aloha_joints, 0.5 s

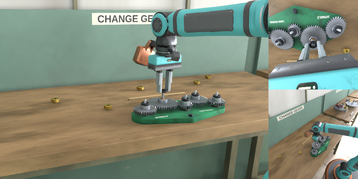R joints -7 -17 114 0 83 7, 479 49 92, 0 0 -100, 0 100 0, 26. Base. Camera -344 660 408, 82 -49 -30, -51 -86 2
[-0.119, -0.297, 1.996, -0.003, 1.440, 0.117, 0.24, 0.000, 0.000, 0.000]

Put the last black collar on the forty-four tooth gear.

[-0.119, -0.294, 2.009, -0.002, 1.425, 0.117, 0.00, 0.000, 0.000, 0.000]
